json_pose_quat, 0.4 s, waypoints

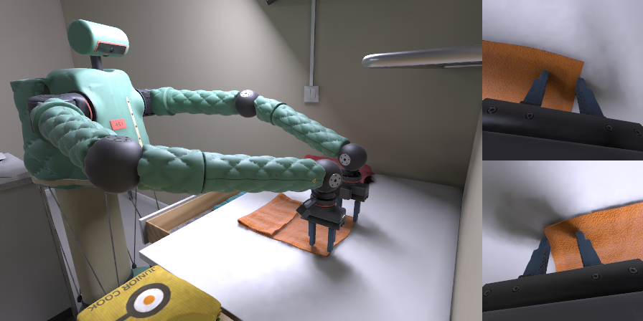R 959 -211 825, 0 0 -100, -93 37 0, 43. L 1038 -20 825, -1 0 -100, 93 -37 -1, 44. Base. Camera 966 -914 1285, -31 91 -29, 95 31 -4
{"right": {"position": [0.959, -0.211, 0.825], "rotation": [0.000, -0.560, 0.829, 0.003], "gripper": 0.043}, "left": {"position": [1.038, -0.020, 0.825], "rotation": [0.002, -0.829, -0.560, 0.004], "gripper": 0.044}, "base": [0.000, 0.000, 0.000]}

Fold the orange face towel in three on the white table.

{"right": {"position": [0.959, -0.211, 0.824], "rotation": [0.000, -0.560, 0.829, 0.002]}, "left": {"position": [1.037, -0.020, 0.824], "rotation": [0.001, -0.829, -0.560, 0.004]}}
